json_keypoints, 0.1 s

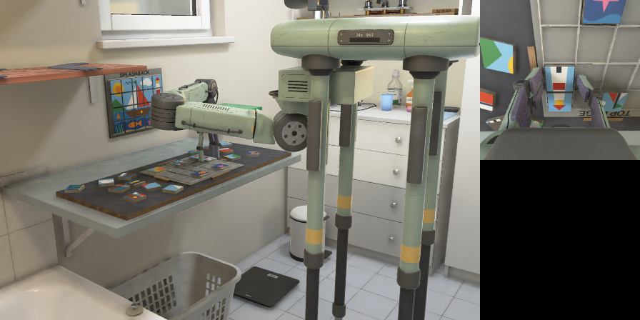R 641 -203 46, -1 1 -100, 17 99 1, 59. Base. Camera -276 1239 490, 46 -85 -26, -88 -47 -2
{"arm": {"points": [641.7, -203.4, 166.0, 634.3, -241.3, 45.8, 647.7, -163.9, 46.3]}, "base": [0.0, 0.0, 0.000]}

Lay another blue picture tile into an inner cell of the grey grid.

{"arm": {"points": [641.5, -203.4, 172.0, 634.3, -241.3, 51.8, 647.7, -163.9, 52.3]}, "base": [-0.2, 0.1, 0.000]}
